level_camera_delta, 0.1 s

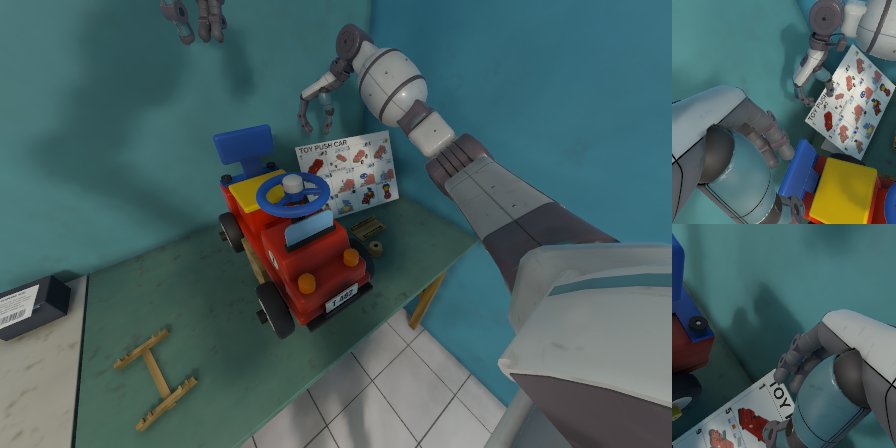R -66 262 798, -1 100 -6, -92 1 38, 44, tips 22 26 153, 34 90 154, 9 90 154. L -218 1 468, 0 100 0, -14 0 -99, 44, tips 21 -26 153, 34 -90 155, 9 -90 154. Base. Head -36 41. Camera 1414, 0 66 75, 100 0 0

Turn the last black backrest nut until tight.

R542489531501507499501t500499500i500501500 L501500500500500500500t500500500i500499500m500500501 B500500500
